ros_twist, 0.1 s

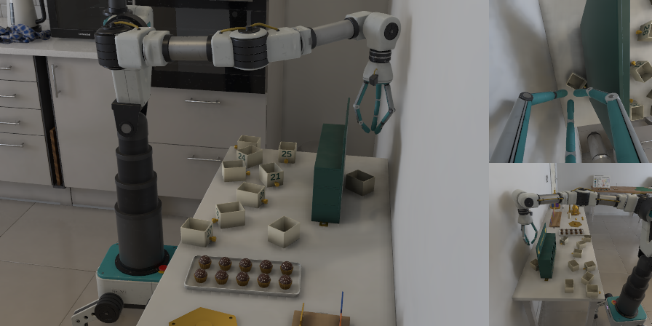R 763 -156 209, 0 0 -100, -71 70 0, 15, tips 0 -14 199, 12 7 199, -12 7 199. Base. Camera 553 -1851 879, -9 90 -42, 100 10 0

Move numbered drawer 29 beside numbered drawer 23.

twist: {linear: {x: -0.003, y: -0.001, z: -0.218}, angular: {x: 0.00, y: 0.00, z: 0.00}}
gripper: {position: 0.015}
thumb: {thumb_x: 0.000, thumb_y: 0.000, thumb_z: 0.000}
index: {index_x: 0.000, index_y: 0.000, index_z: 0.000}
middle: {middle_x: 0.000, middle_y: 0.000, middle_z: 0.000}
cmd_vel: {linear: {x: 0.000, y: 0.000}, angular: {z: 0.00}}
